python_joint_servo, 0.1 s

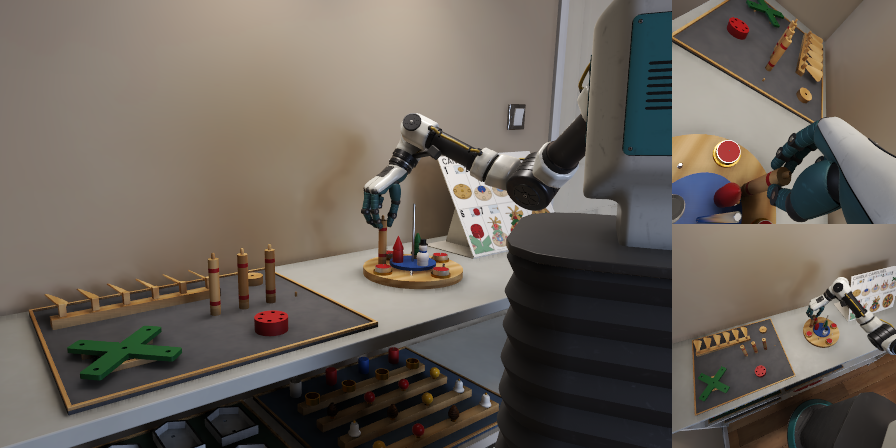R joints 31 41 83 68 -92 -48, 511 -412 948, -1 0 -100, 63 77 -1, 16, tips 15 32 124, 24 61 126, 7 64 125, -10 40 66, -21 39 59. Torso joints 377. Base. Camera 68 797 1205, 42 -89 -20, -90 -43 0
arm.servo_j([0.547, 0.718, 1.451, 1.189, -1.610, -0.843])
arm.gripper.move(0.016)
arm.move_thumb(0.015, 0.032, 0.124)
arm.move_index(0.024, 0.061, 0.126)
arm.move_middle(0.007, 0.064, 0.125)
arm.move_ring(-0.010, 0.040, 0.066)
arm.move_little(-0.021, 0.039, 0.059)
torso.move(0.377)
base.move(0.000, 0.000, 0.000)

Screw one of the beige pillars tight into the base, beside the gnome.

arm.servo_j([0.547, 0.718, 1.451, 1.190, -1.609, -0.839])
arm.gripper.move(0.000)
arm.move_thumb(0.015, 0.041, 0.121)
arm.move_index(0.023, 0.056, 0.124)
arm.move_middle(0.007, 0.060, 0.123)
arm.move_ring(-0.010, 0.040, 0.063)
arm.move_little(-0.021, 0.039, 0.057)
